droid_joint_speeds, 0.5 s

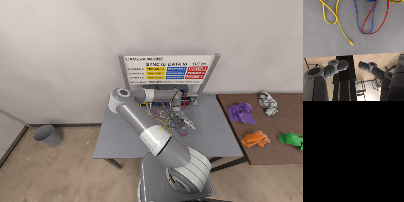R joints -44 79 -66 120 -95 -85 -118, 357 -109 151, -51 -7 -86, -11 -98 14, 26, tips 0 -26 158, 30 125 157, 0 23 161, -30 125 157. Torso joints 921. Base. Camera 15 146 984, 61 -9 -79, -14 -99 0

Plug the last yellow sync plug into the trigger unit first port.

[-0.37, 0.30, 0.24, 0.18, 0.23, 0.56, -1.03, 0.83, 0.000, 0.000, 0.000, 0.000, 0.000, 0.000, 0.000, 0.000, 0.000, 0.000, 0.000, 0.000, 0.000, 0.000, 0.000, 0.000]
